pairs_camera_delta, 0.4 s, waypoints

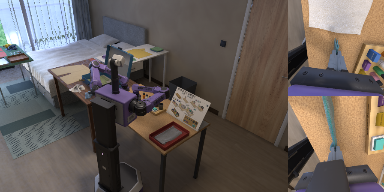R -81 101 2288, -1 86 51, 80 -30 52, 4. L -206 15 2430, -1 86 51, 80 -30 52, 4. Base. Camera 2207, 1 -86 -51

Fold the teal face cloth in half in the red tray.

R: position x=+0 y=-41 z=-25 rotation rx=-0.3 ry=+0.5 rz=-0.4 grip=-4 | L: position x=+1 y=-42 z=-23 rotation rx=-0.1 ry=+0.5 rz=+0.5 grip=-4 | base forward=+0 left=+0 turn_left=+0.1
